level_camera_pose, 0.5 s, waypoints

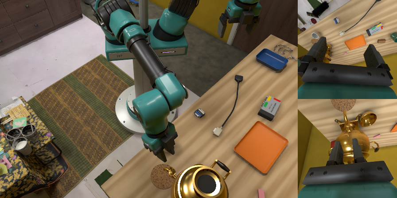R 54 678 300, 27 92 -28, 73 0 68, 26. L 305 487 674, 0 100 0, 99 0 12, 94. Camera 1672, 0 80 61, 100 0 0
R513670325527592472573500568026 L576622418500600500599500512094

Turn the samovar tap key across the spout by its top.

R517681322528591471572501569026
